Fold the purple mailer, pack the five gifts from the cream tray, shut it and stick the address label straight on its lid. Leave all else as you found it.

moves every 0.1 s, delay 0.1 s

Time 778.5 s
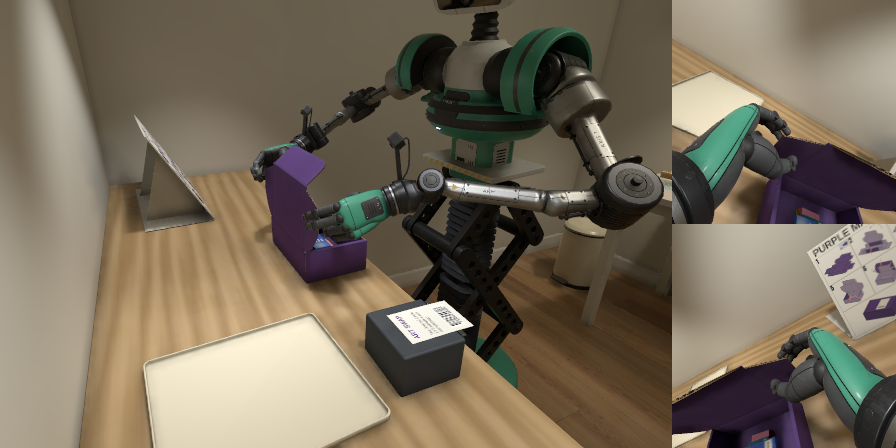C523 R457575502495541409400500505031t515523624i523570625m506569625r490540566l478539560e519547621 L492575433424541550554500584030t515477624i523431625m507432625r490460566l478461559e626560419

Rt500503500i500496500m500496500 Lt500497500i500504500m500505500
Rt500503500i500496500m500496500 Lt500497500i500504500m500505500
Rt500503500i500496500m500496500 Lt500496500i500504500m500505500
Rt499504500i500496500m500496500 Lt500496500i500504500m500505500
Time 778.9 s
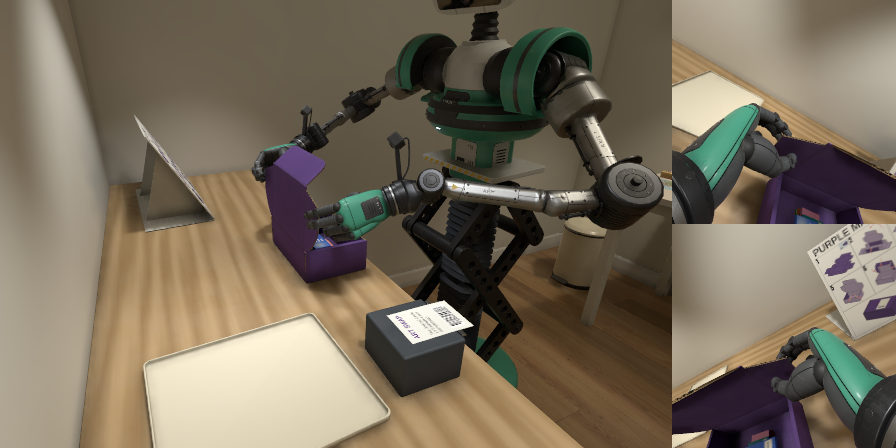C523 R457575502495541409400500505023t516527624i523565625m506564625r490540566l478539560e519547621 L492575433424541550554500584021t515473624i523436625m507438625r490460566l478461559e626560419

Ri500496500m500496500 Lt500496500i500504500m500505500
Rt500504500i500496500m500495500 Lt500496500i500504500m500505500
R502500501500502500500t500504500i500496500m500495500 L502500502500499500500t500496500i500504500m500506500
R506501502500504500500t500504500i500496500m500495500 L505500504500497500500t500496500i500505500m500506499
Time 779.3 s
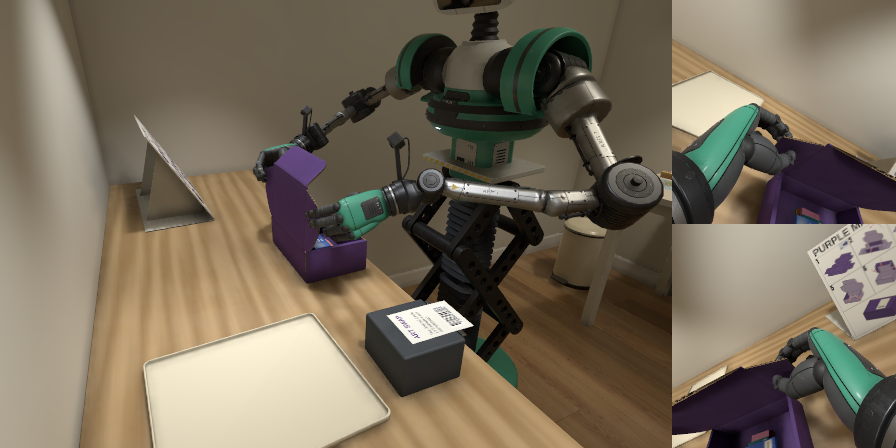C523 R457575503494541409400500506012t515532624i524559625m506558625r490540566l478539560e520547621 L492575433423541549554500584010t515468624i523441625m507445626r490460566l478461559e626560419

R510501502500506500500t500504500i500496500m500495500 L507501506500494500500t500496500i500505500m500501499
R511501502500508500500t500504500i500495500m500499500 L507501508499492500500t500501500i500505500
R511501501500511500500t500502500i500495500m500501499 L507501509500489500500i500505500
R512501500500515500500t500499500i500495500 L507501511500485500500t500496499i500501499m499504499e501526530
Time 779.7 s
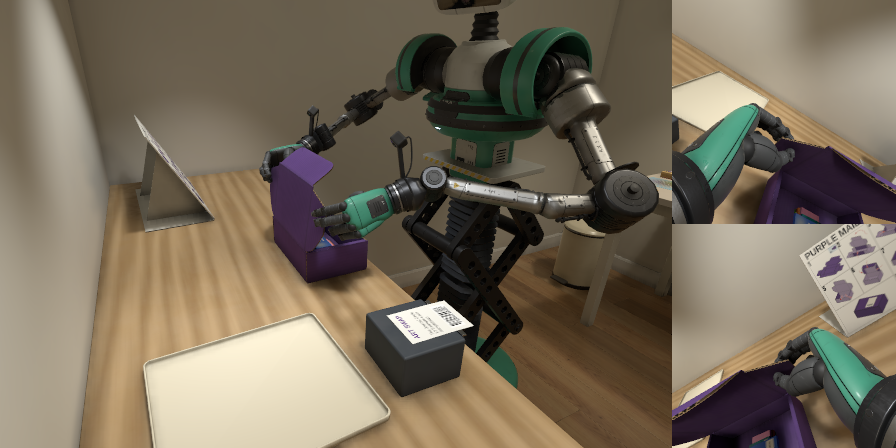C523 R460576504486541410401500516006t515535624i524555625m506557626r490540566l478539560e523552621 L495576436419542542546500589006t515467624i524446626m507444626r490460566l478461559e629567427

R514501498500517500500t501504499i500499499m500494498 L507501512500483500500t501486496i499504498m499508497r500499498l501500498e498529535
R515501497500518500500t502513496i499496497m499489496r500501498l501501498 L506500514500482501500t502479493i498507496m499512495r500500497e494529539
R515501495500518500500t503521492i498493496m499486494r500500497 L505500515500482501500t503480493i498507497m499514493l501500497
R515501493500518500500t503520492i498493497m499485493l501501497e508529471 L503500516500482500500i498507497m498516492r500500497
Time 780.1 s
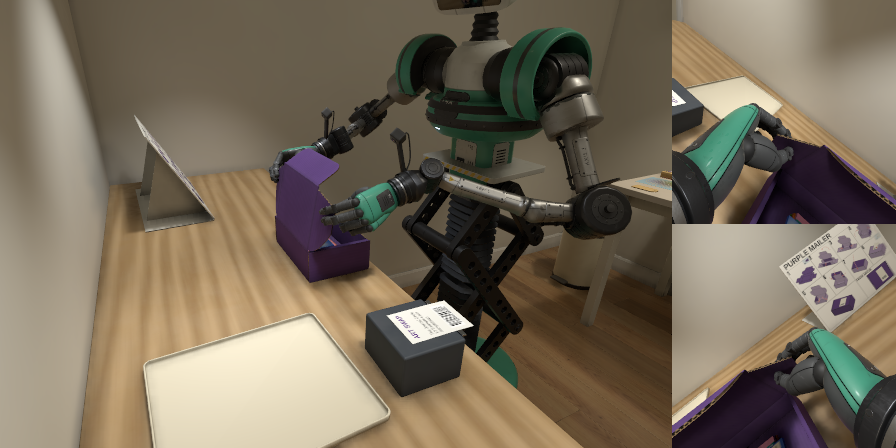C523 R465576504461541418410500543000t514539623i523552624m507557626r490540564l479539558e527563614 L498576440410541517519500598000t514460623i523449624m507444626r490460563l479461557e627579442

R516501490500518500500t503517494i498492497r500500497e508529465 L501500518500482500500i498508496r500500497l500500498
R516501488500518500500t503514494i498491496m498485492r500500497l500500498e510529460 L499500520500482500500t504485494i498509496r500500497l500500498
R515501485500517500500t503513495i497489496m497486493l500500498e510526457 L497501521500483500500r500500497l500499498
R514501483500515500500r500500497l500500498 L495501520500485500500t503483493m503511494l500499498e475508530
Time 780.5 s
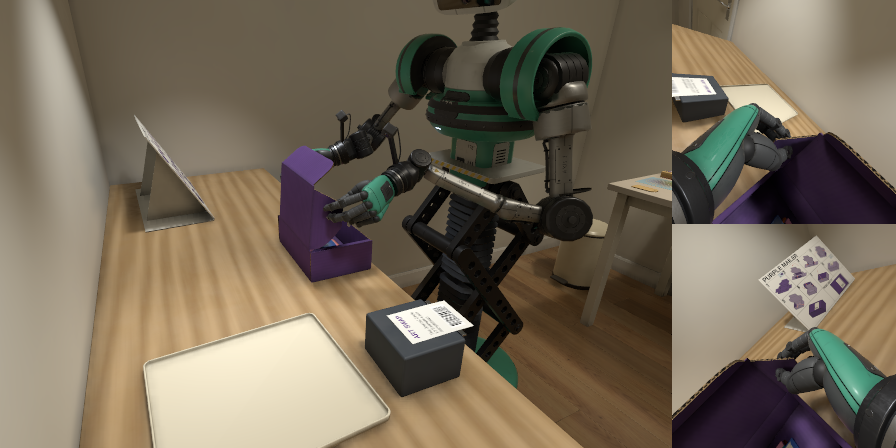C523 R471576501440541431424500566000t515541623i524553625m507554625r491540561l479540556e531574599 L499577446409541493492501600000t515462623i522448624m503449624r490460560l479460554e619586459

R513502486500512500500 L497502519500488501500i499510496m503509495r500499497l500499498e479504515
R514505491500507500500t502516494i498489495m499491496r500500497l500501498 L502504516500493501500m501507496l500499498e488500500
R515509497500503500500 L506508514500497500500e498499494
R515513501 L509511513t499482493r499499499l500499498e508500501
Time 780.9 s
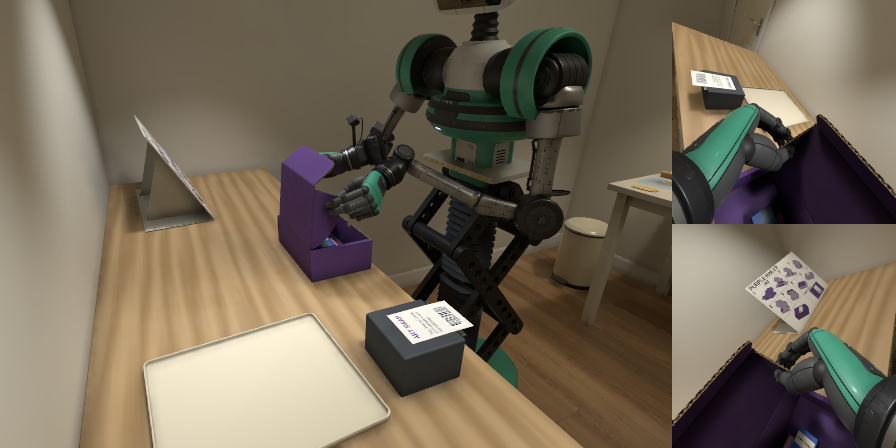C523 R475577498431540439434499575000t516539624i523554625m507553625r491540558l479540553e535579590 L499578450411541480479501598000t517462624i524447625m506449624r490459557l478459552e614586462

R515516502t500517493r499501499l500501498 L510514512i497510496m500508496e514501507
R514518502i498489495 L509516510
R512519502 L508518509t498482493i496511495r500499499
R510520502r500501499 L506519507
